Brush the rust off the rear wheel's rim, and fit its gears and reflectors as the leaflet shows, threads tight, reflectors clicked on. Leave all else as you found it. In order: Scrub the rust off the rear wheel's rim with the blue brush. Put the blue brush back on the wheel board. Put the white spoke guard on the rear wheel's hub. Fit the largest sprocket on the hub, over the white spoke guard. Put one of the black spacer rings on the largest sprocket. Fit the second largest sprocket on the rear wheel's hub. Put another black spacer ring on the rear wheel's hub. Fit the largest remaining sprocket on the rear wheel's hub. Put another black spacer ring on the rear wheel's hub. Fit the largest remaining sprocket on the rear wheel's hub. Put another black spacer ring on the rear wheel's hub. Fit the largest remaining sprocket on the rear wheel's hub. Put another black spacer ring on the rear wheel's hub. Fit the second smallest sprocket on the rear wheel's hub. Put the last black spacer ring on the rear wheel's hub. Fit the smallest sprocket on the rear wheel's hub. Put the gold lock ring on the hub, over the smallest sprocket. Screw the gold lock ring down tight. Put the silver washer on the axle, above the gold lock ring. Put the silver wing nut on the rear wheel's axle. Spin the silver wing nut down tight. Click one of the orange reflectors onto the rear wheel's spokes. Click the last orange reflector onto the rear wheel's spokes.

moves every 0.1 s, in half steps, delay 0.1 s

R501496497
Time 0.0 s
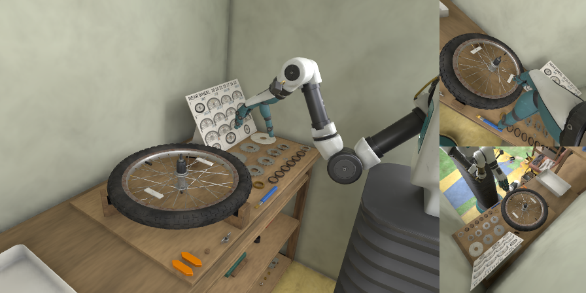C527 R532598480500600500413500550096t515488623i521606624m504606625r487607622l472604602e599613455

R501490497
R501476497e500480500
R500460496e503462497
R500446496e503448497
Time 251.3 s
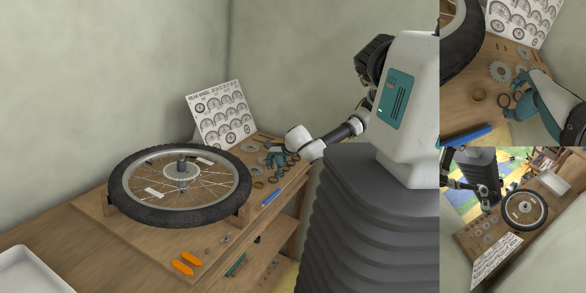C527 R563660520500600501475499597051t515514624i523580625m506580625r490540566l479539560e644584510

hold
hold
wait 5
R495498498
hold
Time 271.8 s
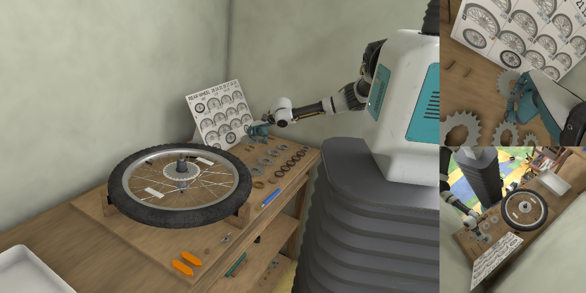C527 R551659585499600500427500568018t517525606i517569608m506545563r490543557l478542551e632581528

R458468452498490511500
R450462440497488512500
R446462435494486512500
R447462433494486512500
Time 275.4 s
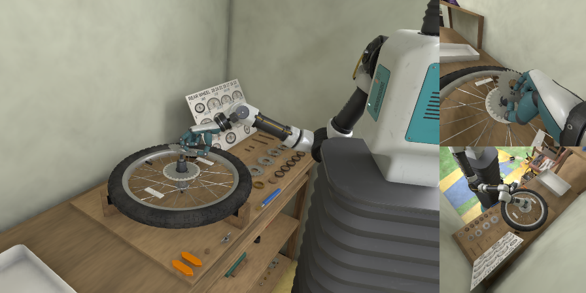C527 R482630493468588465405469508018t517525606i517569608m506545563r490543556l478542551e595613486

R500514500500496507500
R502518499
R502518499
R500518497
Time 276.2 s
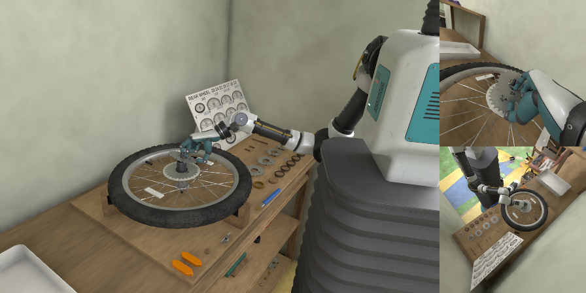C527 R482638493466587464406466507018t517525606i517569608m506545563r490543556l478542551e596614486

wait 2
R500496497
Rt500504499i501495498
Rt500501499i500498499
Rt500499500i500501500
Rt500496501i500503500
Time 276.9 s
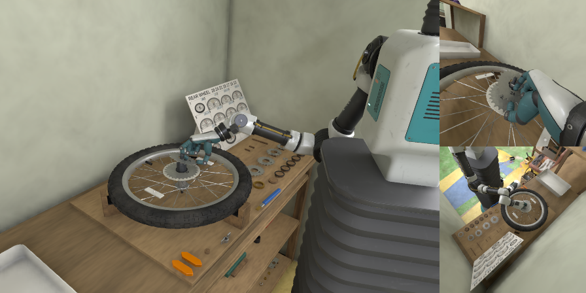C527 R482639493466587464406466507018t517524606i517569608m506545563r490543556l478542551e596614486

Rt499494502i499505500
Rt499496501m500500501r500499501l500500501
Rt500498499m500499505r500498503l501498502
Ri500503500
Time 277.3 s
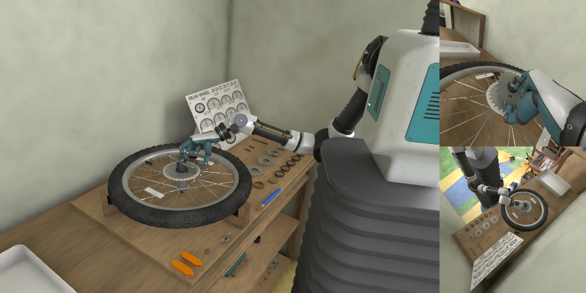C527 R482638494466587464406466507025t516519608i516573608m506545563r490543557l478542551e596614486

R500494497t500500499m500499503l501499502
R500476497r500500501
R500458497m500500501r500500502l500500501
R499454498504492502500i500499500m500500503r500499503l500500503
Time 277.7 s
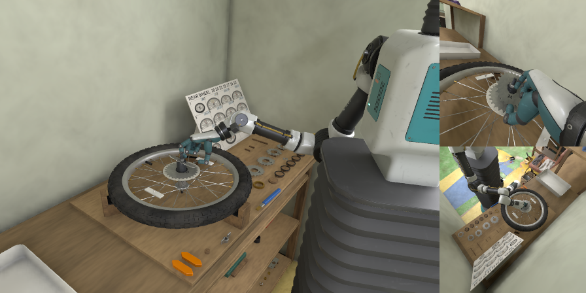C527 R482635493466587464406466507026t516519606i516575608m506544567r490542559l478541554e596613486

R496460501507482503500m500500505r500498503
R494472502510472503500m500500505r500498503l500500503
R492484503511466502500r500499503
R492492503511464502500r500501503l500500502
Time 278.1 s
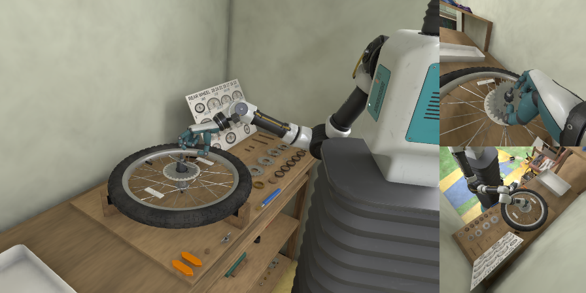C527 R481629494470588464407464491025t516519606i517574608m506544573r490539563l478540557e592610493

R492490503512462503500m500500501r500500502
R494490502512464503500r500501502
R493490500512464503500r500500501l501499501
R493490500512464503500
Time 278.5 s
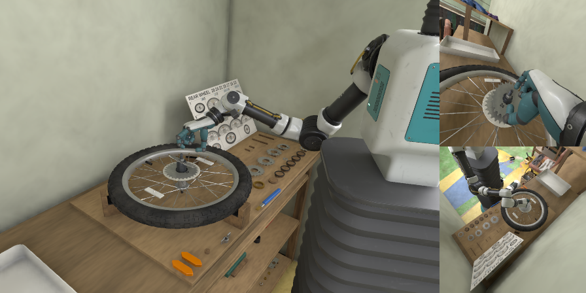C527 R479628495477591465414465464025t516519606i517574608m506544574r490540566l478540558e583605497

R492490503512464503500
R494490502512464503500
R494490502510462503500
R494490502511464502500
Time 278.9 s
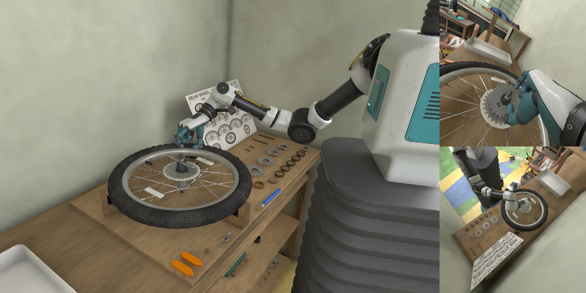C527 R478627496484593468428467439025t516519606i517574608m506544574r490540566l479539559e573598499

R493490500512464503500
R494490499512464503500
R496490501512464503500
R496490501512464503500
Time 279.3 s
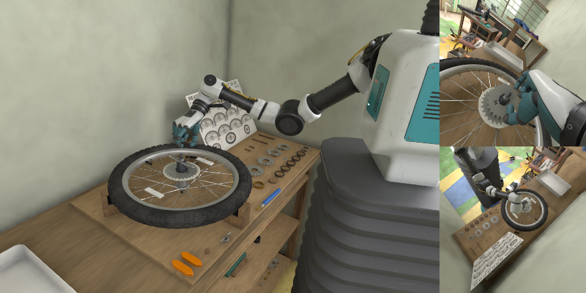C527 R476626497490596472448471420025t516519606i517574608m506544574r490540566l479539559e562591498

R494490499512464503500
R496490501512468503500
R497492500511474502500
R499494498507484500500
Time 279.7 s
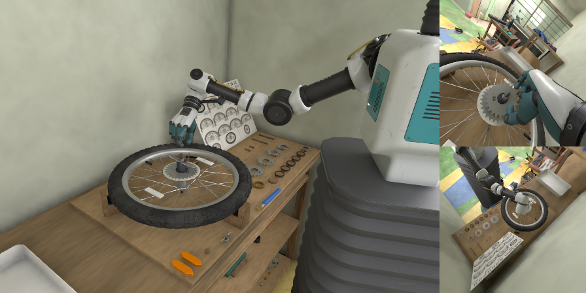C527 R475625498493597478470477407025t516519606i517574608m506544574r490540566l479539559e552582495

R500494497
hold
hold
hold
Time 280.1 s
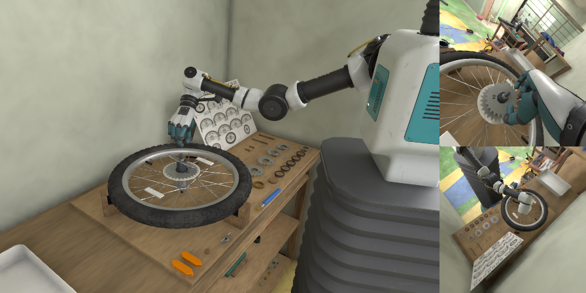C527 R475624498495598480475479406025t516519606i517574608m506544574r490540566l479539559e550580495

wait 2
Rt501500501i500501502m500500501
Rt501496508i500507510m499500511
Rt503486515i501519516m499514534
Rt499475516i503526514m499536547
Rt498474509i506522506m501557538
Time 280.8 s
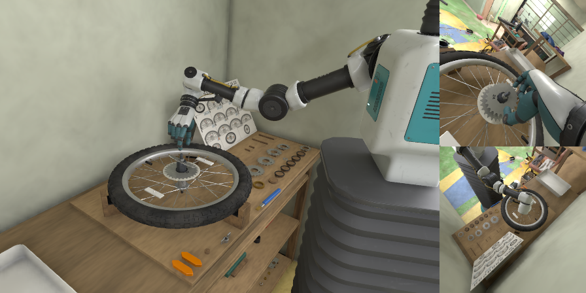C527 R475624498495598480475479406054t518506622i517595624m505555608r490540566l479539559e550580495

Rt498484502m501543518
Rt499492498i504503499m501527502
Rm501512499
hold
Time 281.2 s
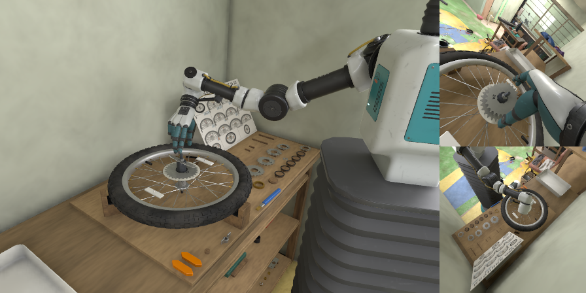C527 R475624498495598480475479406096t516489623i523603625m506602625r490540566l479539559e550580495

Rt499505501i501498500m500496500
R503488498498504501500t499510502i501491500m500489500
R506480498498510501500
R509488499500520500500t500507501m500495500
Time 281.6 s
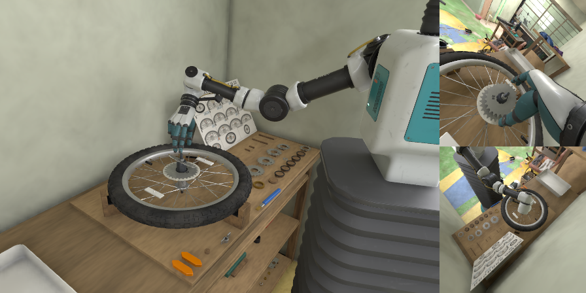C527 R475623498494598480471479407084t515496625i524594626m506595625r490540566l479539559e552582495

R511500495498530501500t500504500m500498500
R514508495498536501500t500504500m500497500
R514508495498536501500t500500499m500499500
R511510495498536501500t500505501i500497501m500497500r500500499
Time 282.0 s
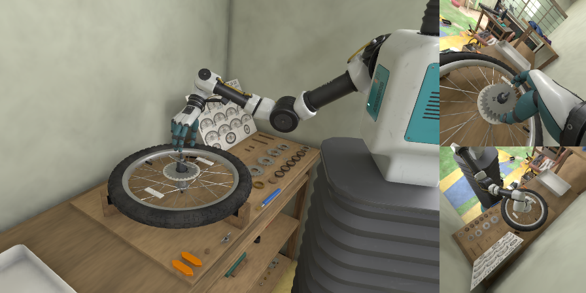C527 R477624497489598481450478416077t515501625i524593625m506593625r490540566l479539559e564593497

R511510495497536502500t500499500i500501500m500501500r500501500
R511512495497534502500i500501500
R511516495498530501500t500498499
R506522495498520501500
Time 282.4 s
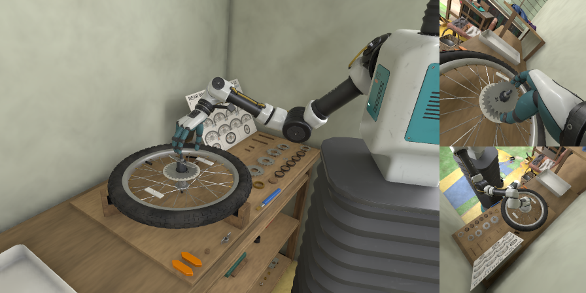C527 R479627497483597483431476431078t515500625i524594626m506593625r490541566l479539559e574601496

R501526494
R497524492
R494518492
R494510492
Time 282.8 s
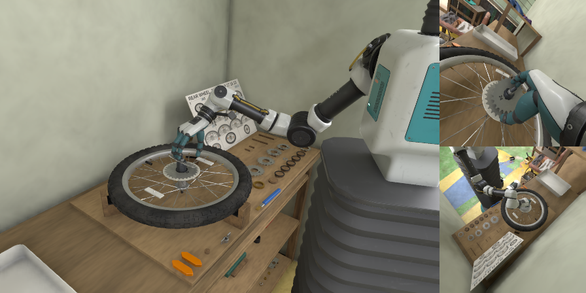C527 R478633496482597483429475434078t515500624i524594626m506593625r490541566l479539559e575603494

R494504492
R496500491
R497498492
R497498492
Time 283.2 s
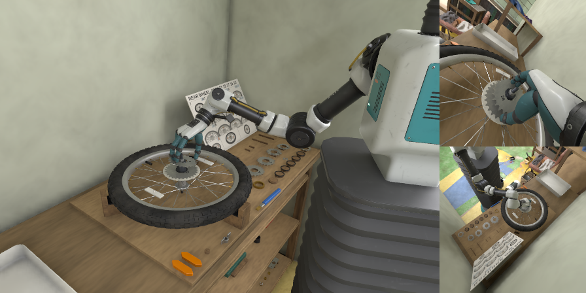C527 R477634495482597483429475434078t515500624i524594626m506593625r490541566l479539559e574603492

R495498494
R495496494
R497496492
hold
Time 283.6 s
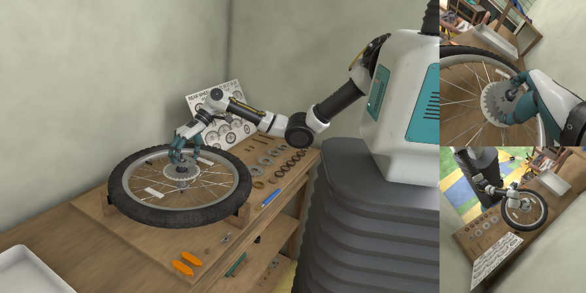C527 R476634494482597483429475434079t515500624i524594626m506593625r490541566l479539559e573602491

R499496496
hold
hold
R506494501503500498500t500502501i500498500m500499500
R511492505506500495500t500506501i500499500m500498500r500500499
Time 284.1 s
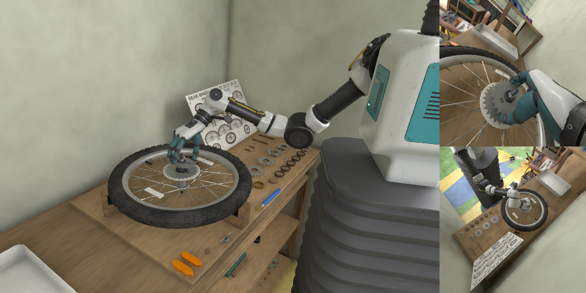C527 R475634494482597483429476434079t515500624i524594626m506593625r490541566l479539559e573602491

R508488504512500489500t500501500i500499500m500499500r500499500
R504488499517500483500t500505500m500498500r500500499
R498484494518500480500t500502500i500496500m500495500r500499500
R496486491517500483500t500511500i500489500m500488500
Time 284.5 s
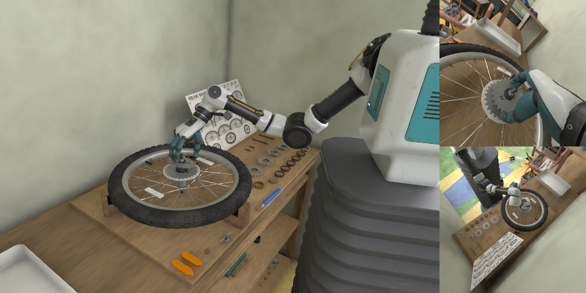C527 R477632495492599492427489432073t515504625i524592626m506591625r490540566l479539559e568601488

R492490489512500489500t500510500i500489500m500488500
R489494485505500494500t500509500i500490500m500495500
R488496487503500498500t500502500i500495500m500496500r500501500
R489496488503500498500t500502500i500497500
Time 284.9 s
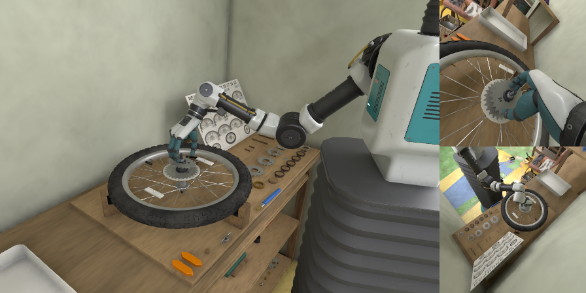C527 R475631493499600499427499432051t515515625i524580626m506580626r490540566l479539559e563599483

R493496490t500508499i499495499m500493499r500501499
Rt500501500i500499500m500499500r500500501
Rr500500501
hold
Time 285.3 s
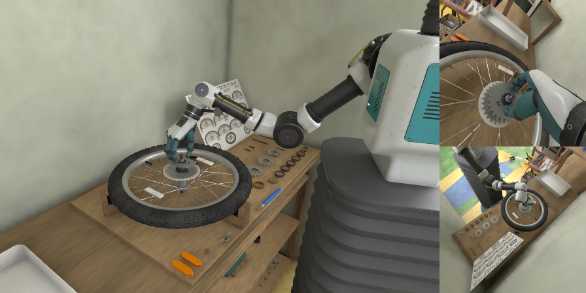C527 R473631492500600500427500432043t515518624i523576625m506576625r490540566l479539559e561598482

Ri500501500
hold
hold
R503494498500488500500r500500499
R502492496500476500500
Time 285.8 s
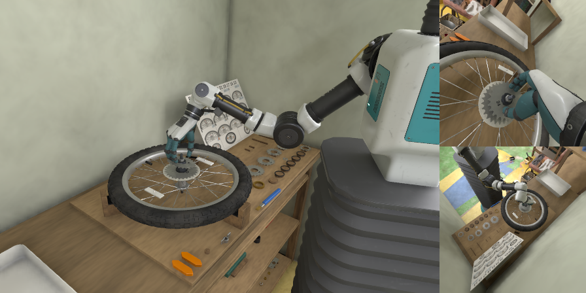C527 R474631492500600500427500431047t515516625i524578626m506578625r490540567l479539559e561598482

R500494497500474500500
R500498497500480500500
R502504496500488500500
R500506497
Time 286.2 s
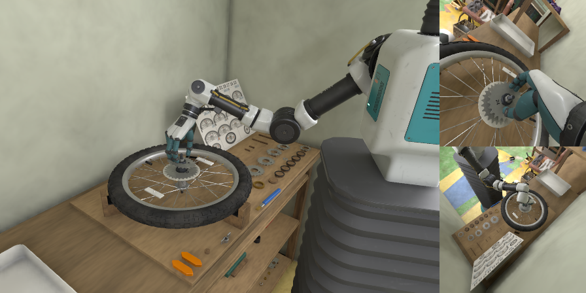C527 R474631492500600500440500420047t515516625i524578626m506578625r490540566l479539559e558594483

R500508497
R503510498
R503506498500496500500
R502500499501490502500
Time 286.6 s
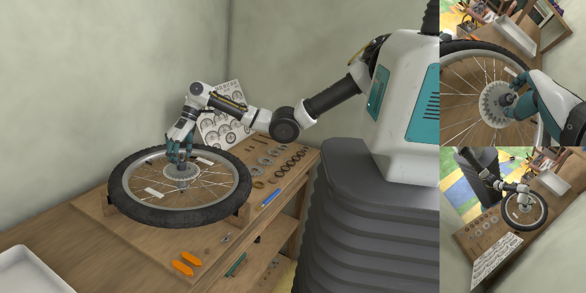C527 R474634492500600500441500420047t515516625i524578626m506578625r490540566l479539559e558594483

R502496499501488502500
R502496496500488500500
R500496497500486500500
R500496497500488500500
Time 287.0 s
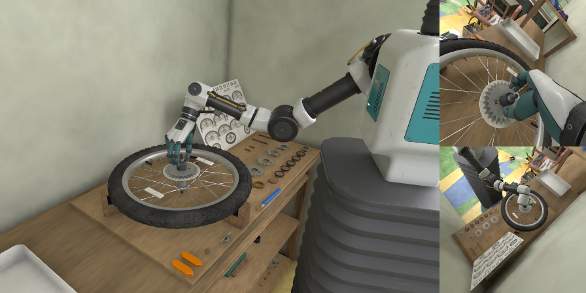C527 R474634492500600500448500415047t515516625i524578626m506578625r490540566l479539559e556592484

R503496498500492500500
R503496498
hold
hold
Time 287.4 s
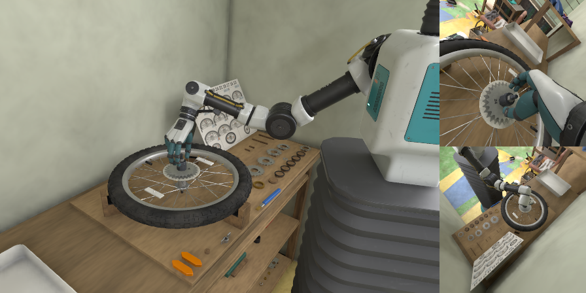C527 R474634492500600500452500412047t515516625i524578626m506578625r490540566l479539559e555591484

R500474497
R500452497
R502444499
R503454498
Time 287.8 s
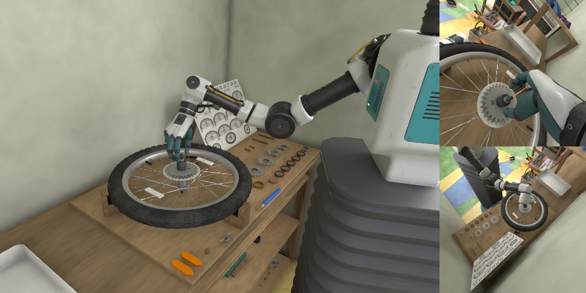C527 R473626492500600500452500412047t515516625i524578626m506578625r490540566l479539559e554591485

R503472498
hold
hold
R500496497
hold
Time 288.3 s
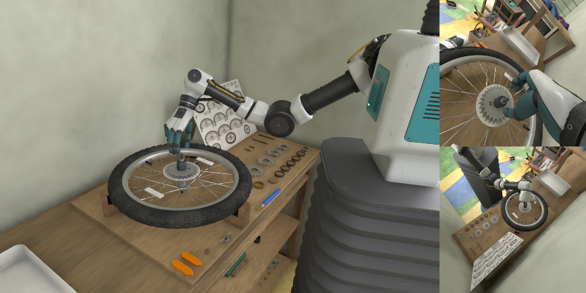C527 R474623492500600500452500412047t515516625i524578626m506578625r490540566l479539559e554590485

hold
hold
R520488500498512501500t500498500i500502500m500502500
R541480502498526501500
R556480506498534501500m500502500
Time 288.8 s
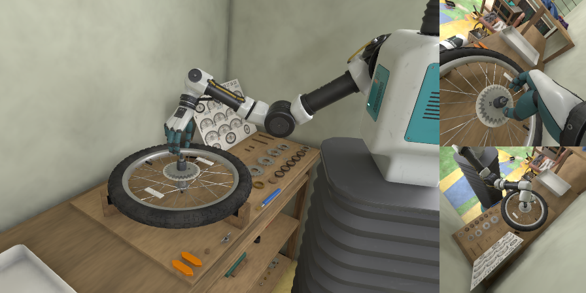C527 R476622492499600499447499415049t515515625i524579626m506579625r490540566l479539559e559595486

R562484507499536498500
R566492509498538497500
R564500510498538497500
R564508513499540496500
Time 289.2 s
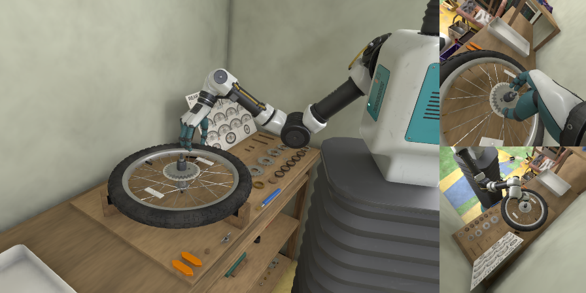C527 R489620494500600498426499432051t515514625i524580626m506580625r490540566l479539559e575604491

R562512514499540496500
R562514517499538496500
R562516517500538497500
R561518520500538497500
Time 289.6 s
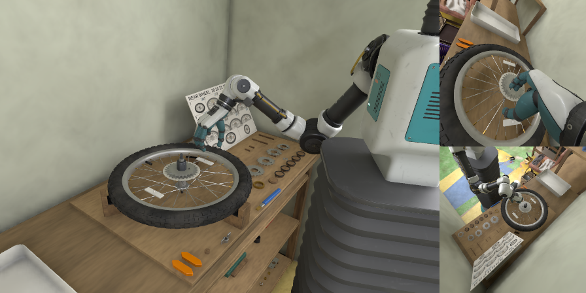C527 R502623498502600498410501456051t515514625i524580626m506580625r490540566l479539559e593609495

R558518520500538497500
R560520521500538497500
R558522522500538497500
R559522524500538497500
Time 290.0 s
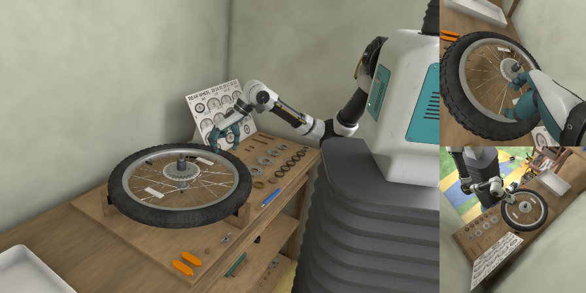C527 R515628503503600497401502483051t515514625i524580626m506580625r490540566l479539559e612609500

R558522525500538500500
R559526527501540502500
R557528528501540502500
R558530530501538502500
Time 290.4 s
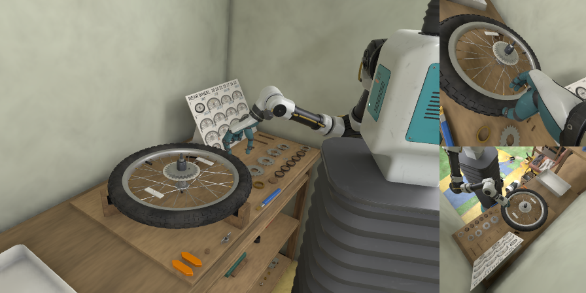C527 R527633509501600497401502512051t515514625i524580626m506580625r490540566l479539559e630604506

R561532530501538502500
R565536532503538500500
R566538534503538500500
R566542534501538502500
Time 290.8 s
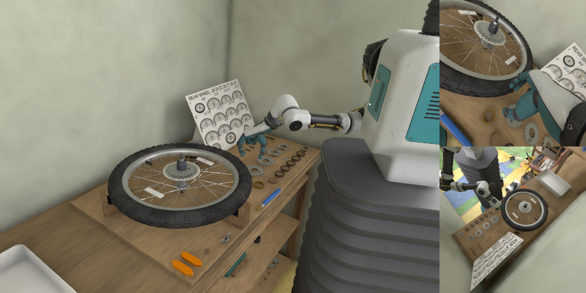C527 R541640516499600498408500539051t515514625i524580626m506580625r490540566l479539559e646594510

R567546535501540502500
R571548537502540499500
R571546537502538499500
R571546537503538498500
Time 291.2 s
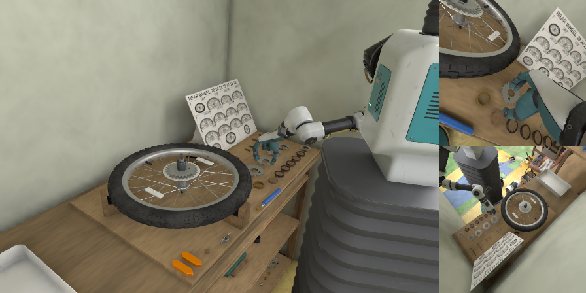C527 R556650524498600499423500564051t515514625i524580626m506580625r490540566l479539559e656585511

R569542534503536498500
R556534526503530498500
R538522519502522499500
R519510509502512499500
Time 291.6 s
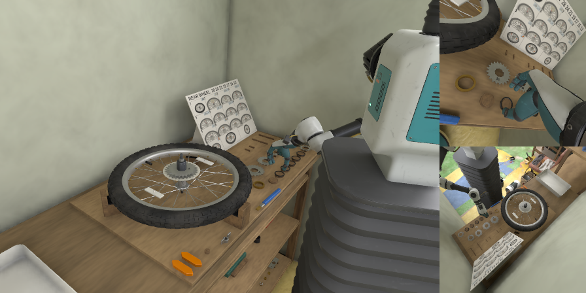C527 R569659531499600501440499580051t515514625i524580626m506580625r490540566l479539559e661583509

hold
hold
hold
hold
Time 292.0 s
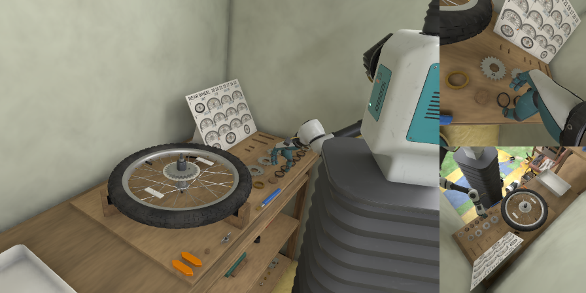C527 R571660532499600501443499582051t515514625i524580626m506580625r490540566l479539559e661583509

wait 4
R494500499
hold
R496498498
hold
hold
R498510497
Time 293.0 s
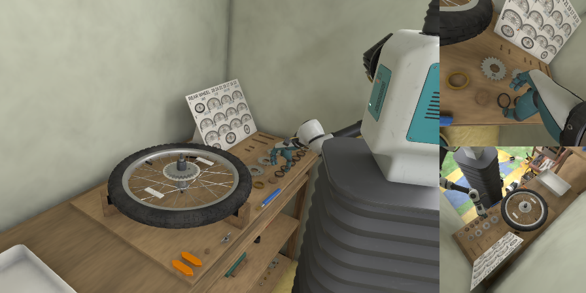C527 R570660532499600501443499582051t515514625i524580626m506580625r490540566l479539559e661584508

R498522497
R499528498
R499524498
R498522497
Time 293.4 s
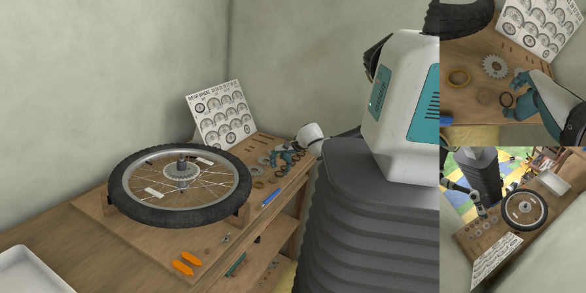C527 R571665532499600501443499582051t515514625i524580626m506580625r490540566l479539559e660590502

R498518497
R499510498
hold
hold
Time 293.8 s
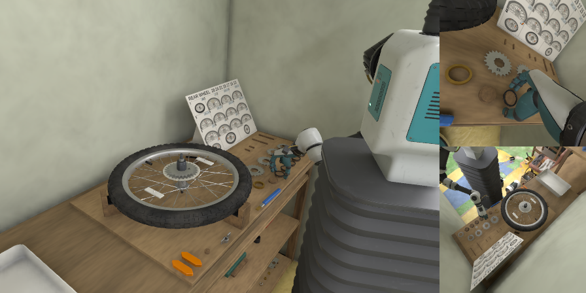C527 R570668532499600501442499582051t515514625i524580626m506580625r490540566l479539559e660592499

Rt500507500i500494500m500494500
Rt500502500i500497500m500497500
Rt500507499i500497499m500497499r500500499
Ri500495500m500495500r500500501
Rt500505500
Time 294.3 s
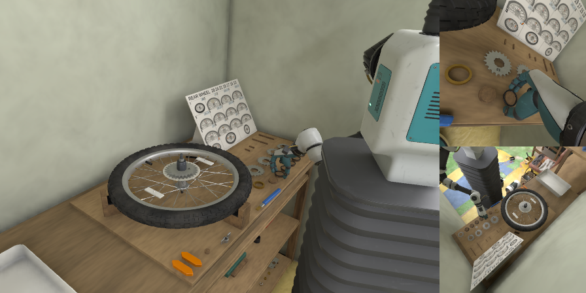C527 R571668532499600501442499582042t515519624i524575625m506576625r490540565l479539559e660592499

Rt500499500r500500501
Rt500504499i500499499m500499499r500500499
Rt501512497i499497499m500496498r500500497l500500498
Rt502520496i499494499m500494498
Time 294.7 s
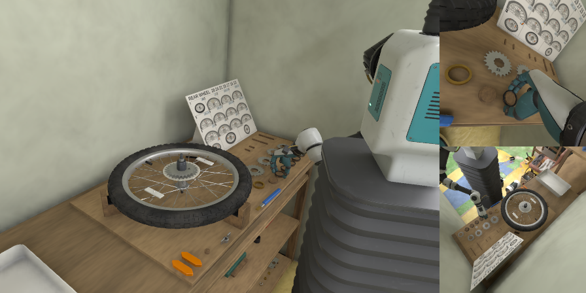C527 R571668532499600501442499582038t515520624i524573625m506573625r490540566l479539559e660592500

Ri499492499m500492498r500500497l501500497
R498494497i499490498m500491497r500500497
R498480497t500516496m500490497r500500497l501501498
R494466499r500500497l500500498
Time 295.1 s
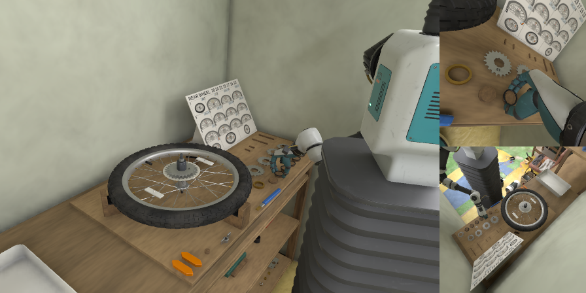C527 R571667532499600501443499582035t516523624i524573625m506573625r490540562l479539556e660591501

R486456501500502500500t500517496r500500497l500500498
R476452500499506498500
R451446503499512498500r500501497l500501498
R429442507500516500500
